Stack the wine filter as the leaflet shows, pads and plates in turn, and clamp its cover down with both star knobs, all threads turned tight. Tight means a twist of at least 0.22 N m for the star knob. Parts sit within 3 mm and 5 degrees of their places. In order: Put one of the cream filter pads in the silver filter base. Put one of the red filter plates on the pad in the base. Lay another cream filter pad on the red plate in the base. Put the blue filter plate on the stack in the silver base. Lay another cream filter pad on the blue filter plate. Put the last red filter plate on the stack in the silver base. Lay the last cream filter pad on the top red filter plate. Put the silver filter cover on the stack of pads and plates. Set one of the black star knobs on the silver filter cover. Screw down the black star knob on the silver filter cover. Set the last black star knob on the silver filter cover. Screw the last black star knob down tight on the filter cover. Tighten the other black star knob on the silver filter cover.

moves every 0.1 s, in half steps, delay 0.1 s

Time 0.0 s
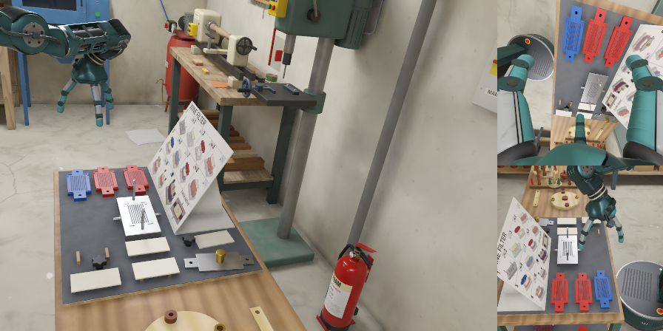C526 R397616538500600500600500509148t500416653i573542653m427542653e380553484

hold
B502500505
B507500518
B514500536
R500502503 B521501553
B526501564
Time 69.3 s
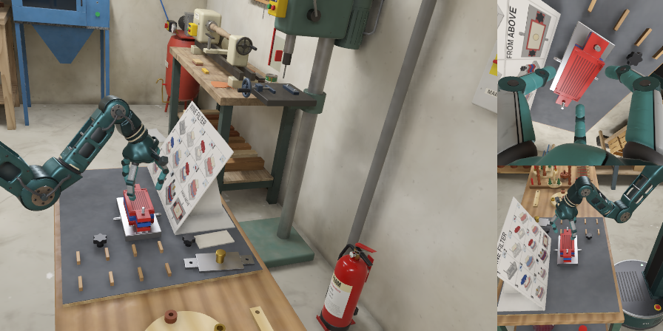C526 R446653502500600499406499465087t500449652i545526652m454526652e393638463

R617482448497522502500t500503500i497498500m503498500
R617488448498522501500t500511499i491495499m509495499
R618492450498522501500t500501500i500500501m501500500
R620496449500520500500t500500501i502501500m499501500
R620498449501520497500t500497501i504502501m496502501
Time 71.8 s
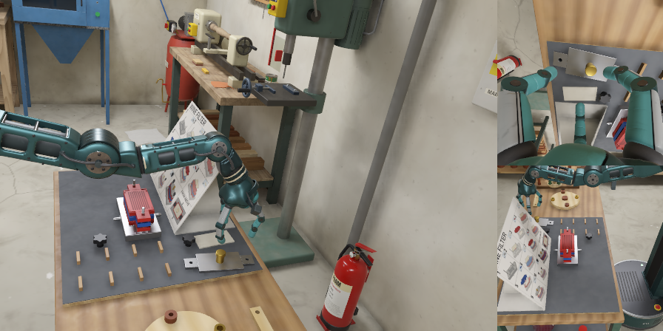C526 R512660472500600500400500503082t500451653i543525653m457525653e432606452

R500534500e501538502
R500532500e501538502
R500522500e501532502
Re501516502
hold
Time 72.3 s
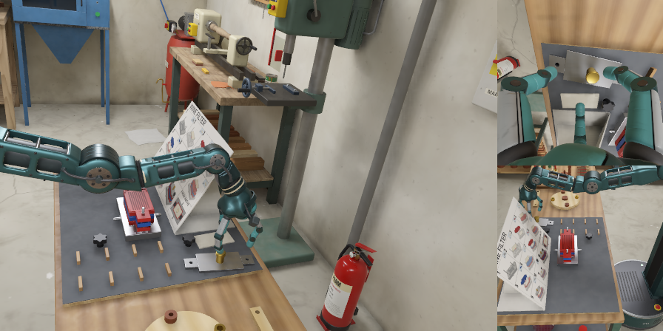C526 R512668472500600500400500503082t500451653i543525653m457525653e432615452

hold
hold
hold
R494496516498504501500
R488490535497504502500
R481498554
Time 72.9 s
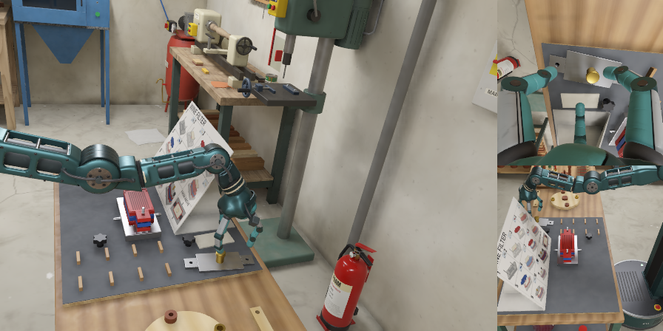C526 R512667473500600500400500504082t500451653i543525653m457525653e432615453

R479514561
R479528561502498499500
R479534554
R479536536502498499500
R483528524
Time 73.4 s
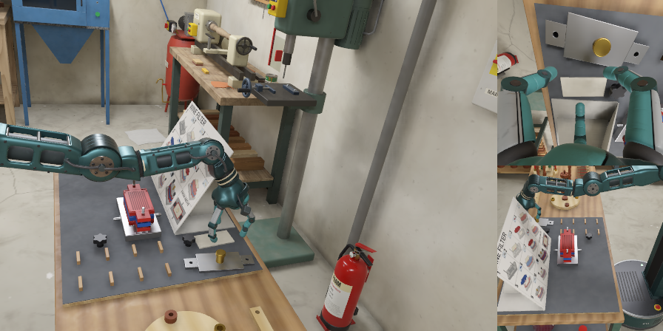C526 R506671487499600499400500504082t500451653i543525653m457525653e429613461

R489518512
hold
hold
hold
hold
R491514504t500499500i501500500m499500500
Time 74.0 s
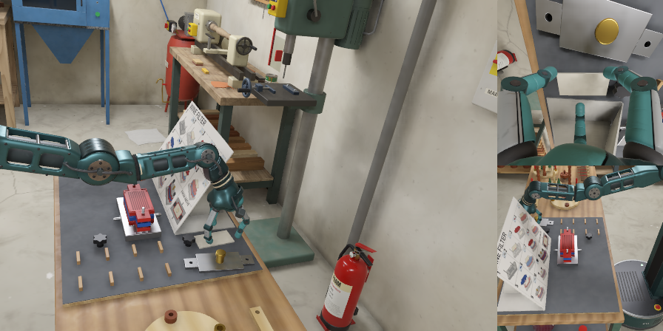C526 R504675491500600500400500504082t500451653i543525653m457525653e427617462

R482528510
R482540510
R493536505
R498524501
hold
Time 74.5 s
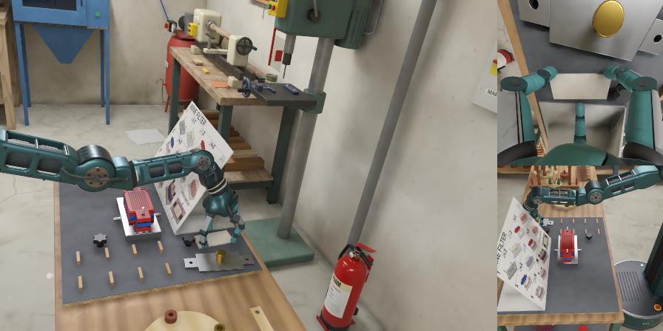C526 R501682492500600500400500504083t500450653i543525652m457525653e425621463

hold
hold
hold
Rt500506500i495497500m505497500
Rt500511500i490494500m510494500
Rt500512500i490494500m510494500
